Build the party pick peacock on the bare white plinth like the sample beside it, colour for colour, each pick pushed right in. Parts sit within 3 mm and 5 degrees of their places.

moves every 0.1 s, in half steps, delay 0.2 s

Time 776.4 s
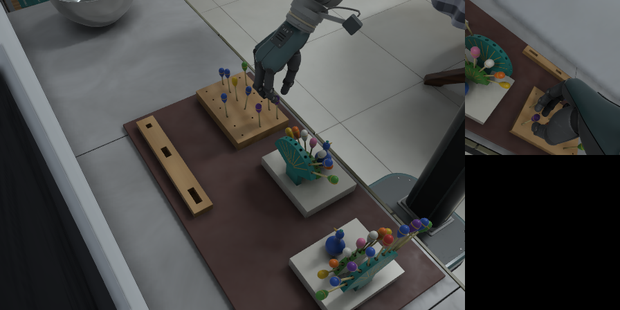C552 R525652408506600496414503448015t515532625i524562626m506562625r490540566l478539559e548594505

R503502501t500501500i500494500
Rt500507498i500497499m500497499r500500499
Rt501513495i499496498m499495497r500500497l501500498
Rt502520492i498495497m499492496
R503496498t501517493r500500497l501501497
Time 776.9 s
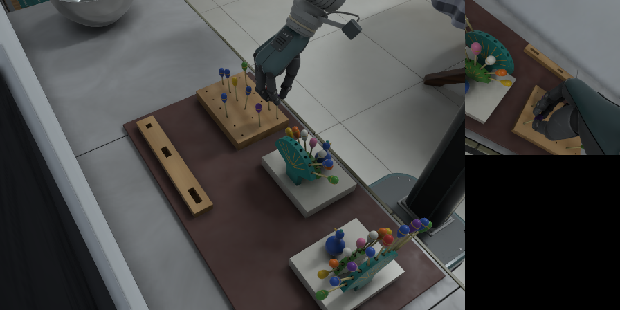C552 R525654408506600496414503448005t515536625i524555626m507557626r490540566l478539559e548595505

R502490499t501517494i498492497m500490496r500500497
R502482499t500516494l501500497
R500472500m500490495r500500497l500500498
R502462496
R506444478501504502500r500501497l500500498
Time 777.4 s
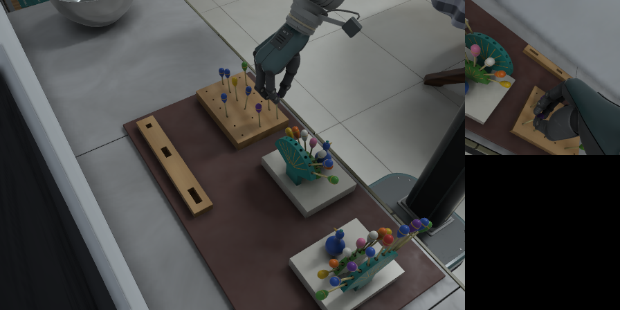C552 R525652408506600496414503448003t516539624i523556625m506558626r490540562l479540556e548594505

R511428455506506506500e472464451
R519426429512512514500r500501497l500501498e455452406
R527436413517518518500e452446371
R531446404520520519500e459448351
R531452402517520518500r500501499l500501499e475450344
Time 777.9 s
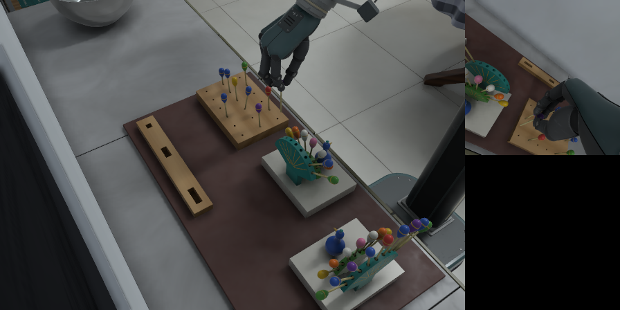C552 R526637400501600500412501453003t516539624i524555625m507557625r490541558l479540553e542587493

R533460401516518516500e492454345
R534468398516516516500e508458345
R534480395518518520500t500516494r500501499e528456339
R534492398518518520500e550444342
R525508419513514515500e552456378
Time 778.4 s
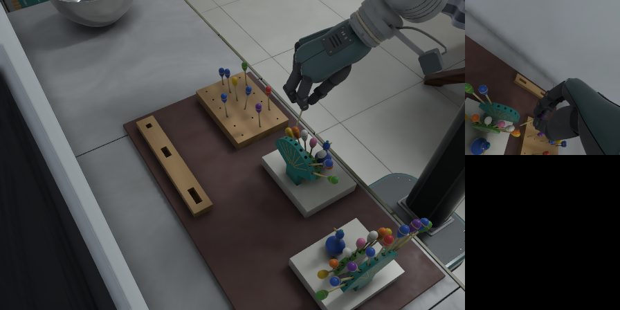C552 R533625374486597518405492468003t516539624i524555625m507557625r490542556l478541551e538573451

R517520449508508509500e535486425
R506518478
R501506495
hold
hold
